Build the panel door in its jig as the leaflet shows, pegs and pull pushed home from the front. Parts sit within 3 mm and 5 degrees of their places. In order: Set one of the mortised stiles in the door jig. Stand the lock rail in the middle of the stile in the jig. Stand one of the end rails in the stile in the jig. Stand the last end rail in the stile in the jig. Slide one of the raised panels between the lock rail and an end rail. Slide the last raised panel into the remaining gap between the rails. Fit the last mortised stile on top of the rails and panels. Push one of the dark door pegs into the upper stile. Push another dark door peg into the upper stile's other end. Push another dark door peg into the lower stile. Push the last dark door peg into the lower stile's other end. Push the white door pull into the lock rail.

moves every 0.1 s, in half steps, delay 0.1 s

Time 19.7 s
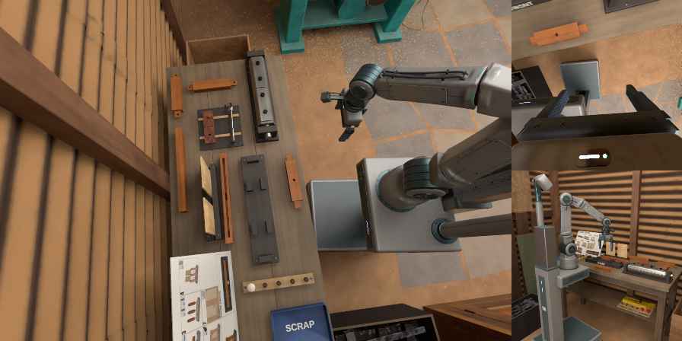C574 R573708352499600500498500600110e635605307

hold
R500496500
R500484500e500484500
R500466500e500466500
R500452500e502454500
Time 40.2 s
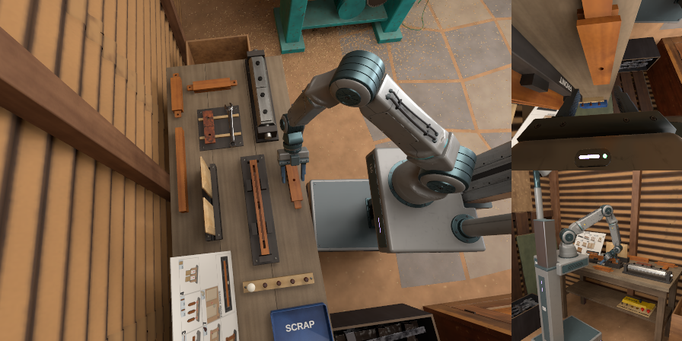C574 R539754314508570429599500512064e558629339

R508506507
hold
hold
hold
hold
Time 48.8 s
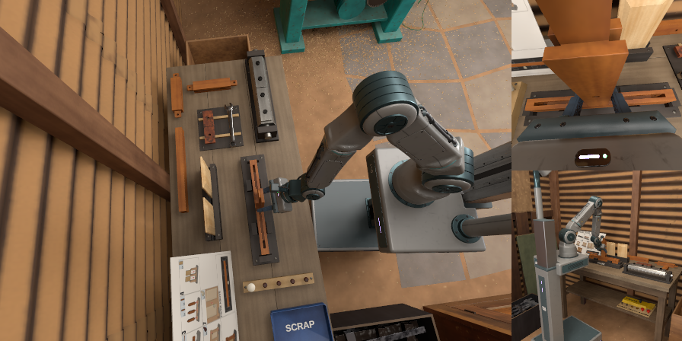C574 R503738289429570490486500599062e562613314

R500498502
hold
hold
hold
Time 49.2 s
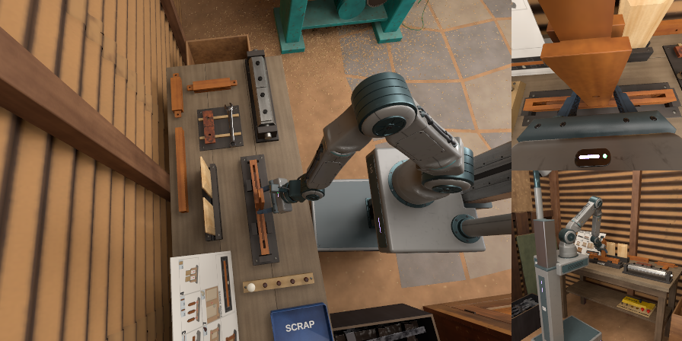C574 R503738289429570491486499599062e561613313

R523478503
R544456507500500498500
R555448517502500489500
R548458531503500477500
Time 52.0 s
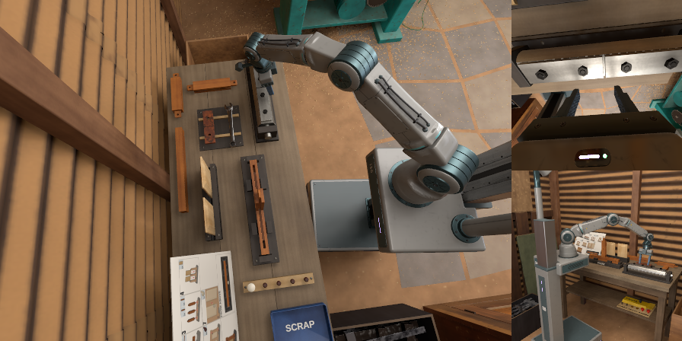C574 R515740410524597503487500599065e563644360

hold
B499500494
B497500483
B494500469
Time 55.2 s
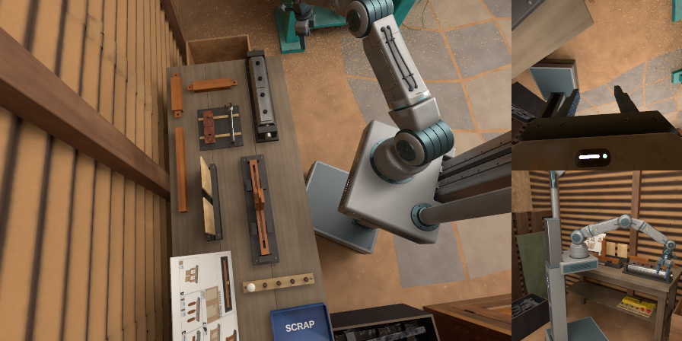C574 R538740465523597495521500598065e566644401

B560505575
B556504570
B550504564
B544503555
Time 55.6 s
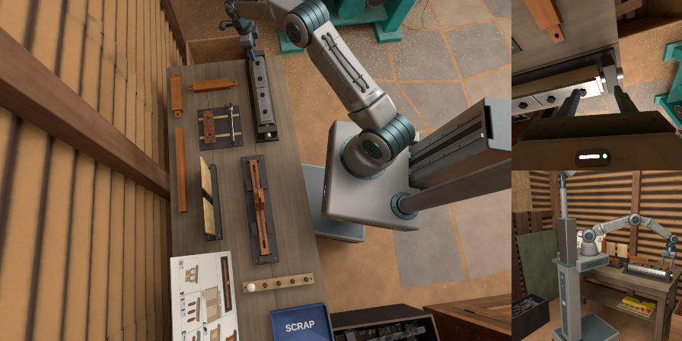C574 R492740450524597499503500600065e536644394

R503498501 B536502545
B527502532
R505498503 B517501521
R504498501500500500500 B508501510
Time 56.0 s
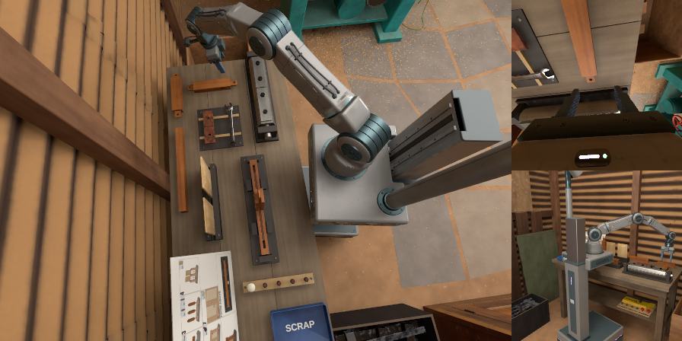C574 R462740436524597503490500599065e509644383

R505498503
hold
hold
hold
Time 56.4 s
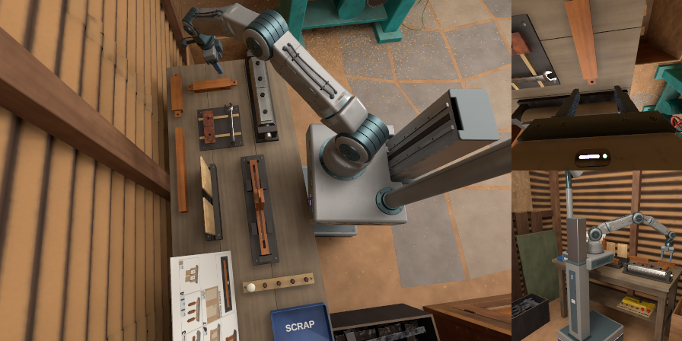C574 R462740436524597503490500599065e508644384

hold
hold
hold
hold
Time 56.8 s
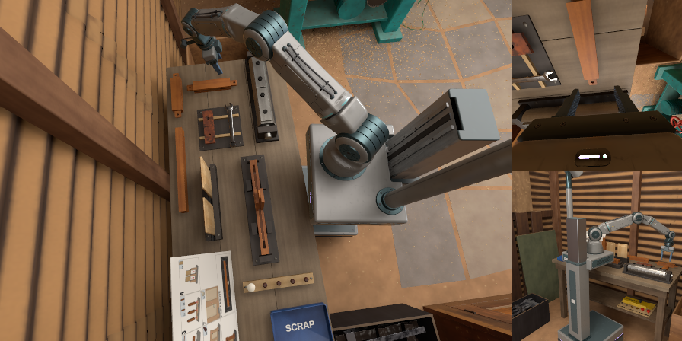C574 R462740435524597503489500599065e508644383

hold
hold
R496534491500498500500 B500500500
R491568481
R492592477500496500500
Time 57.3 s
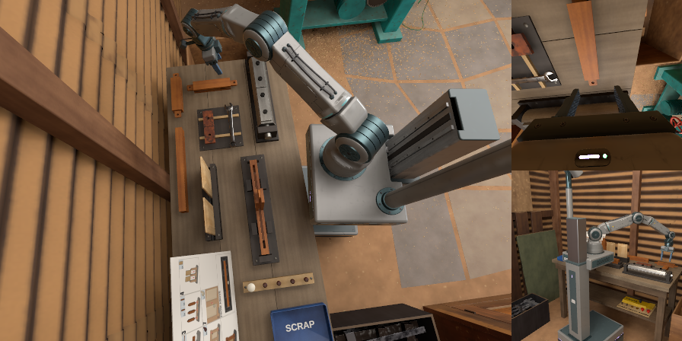C574 R461742435524597503489500599065e508645383

R496590482500496500500
R503582489
R507568496
R508552500
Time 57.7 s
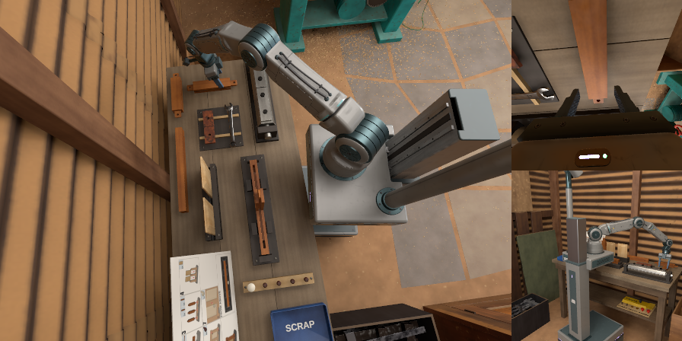C574 R460760431524597503487500599065e504655383

R507536502
R502518501
R502506500
R502500500
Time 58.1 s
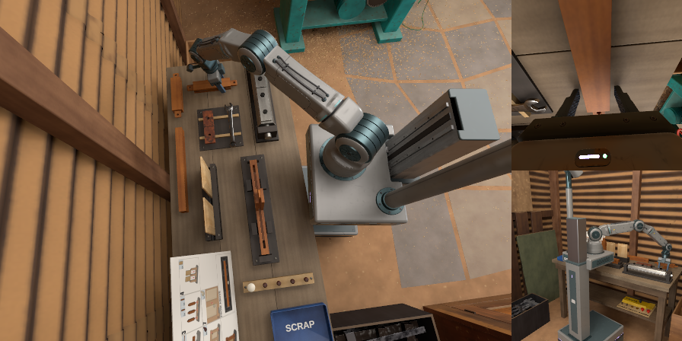C574 R462769431524597503487500599065e504661384

R500500500500500500460
R500500500500500500460
R500500500500500500460
R500498500500500500490
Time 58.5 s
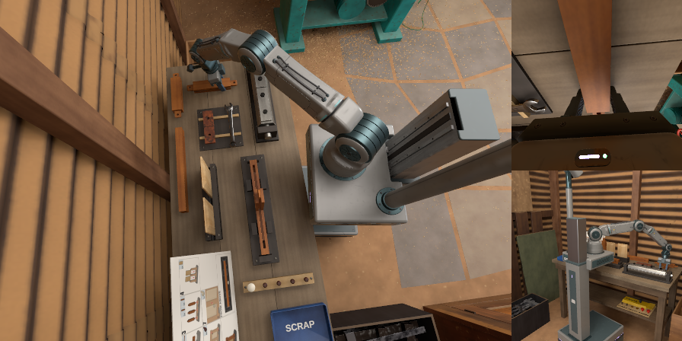C574 R462769431524597503487500599045e504661384

R500498500500500500490
R500498500500500500490
hold
hold
R500500500
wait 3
R500468500
R500434500
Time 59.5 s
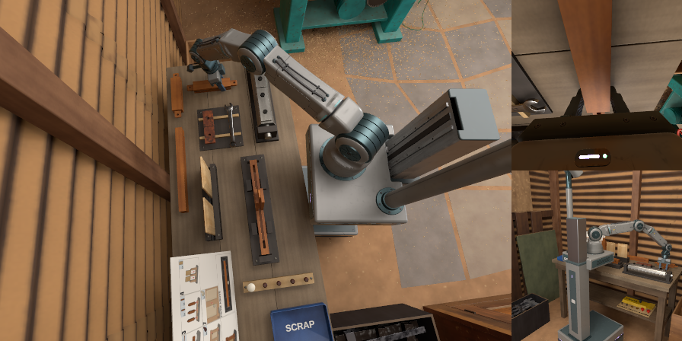C574 R462769431524597503487500599045e504661384

R500402500
R500390498
R500386500
R500396500
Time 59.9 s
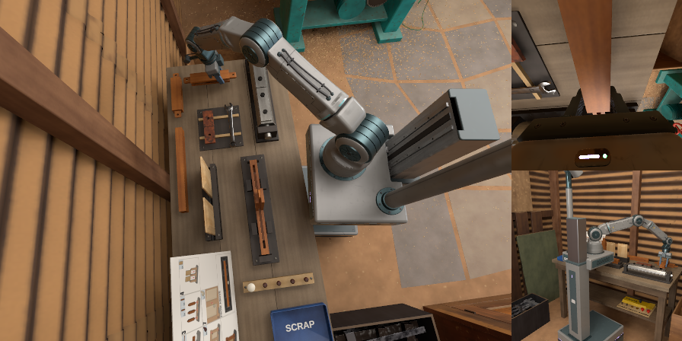C574 R462752431524597503487500599045e506648383

R500434500
hold
R500500500
hold
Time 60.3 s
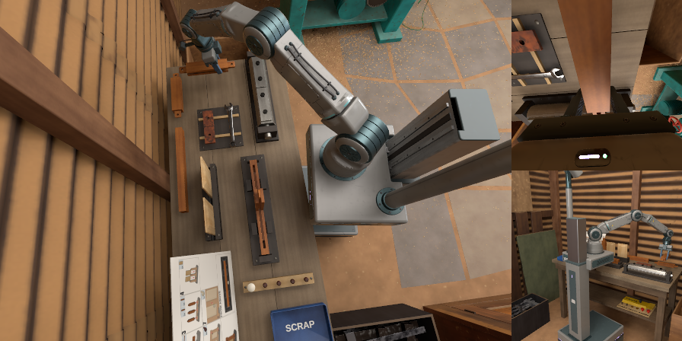C574 R462737431524597503487500599045e508639381

hold
B496500501
B488500504
R502498500 B479500508
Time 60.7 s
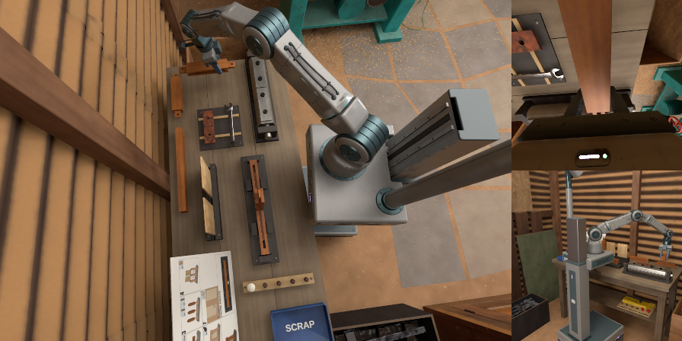C574 R462738431524597503487500599045e509639381

B470500513
B462499518
B454499521
B447498522
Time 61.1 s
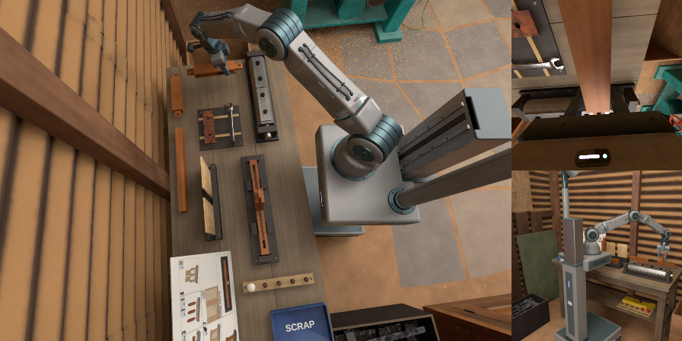C574 R471738429524597504485500599045e519639379

R502498500 B441498521
B436498523
B432498523
R500498500 B429498525
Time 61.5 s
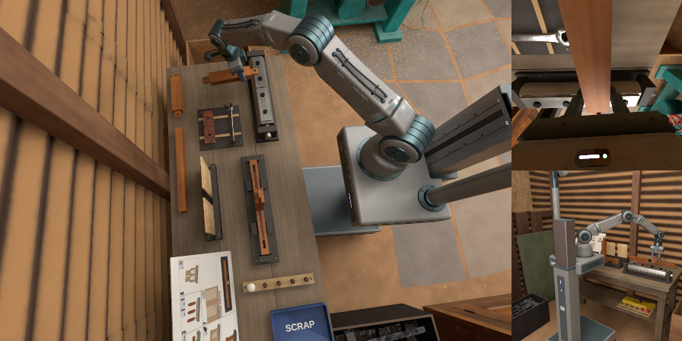C574 R489738421524597505479500598045e539639375

B427498525
B426498524
B426498524
B427498524
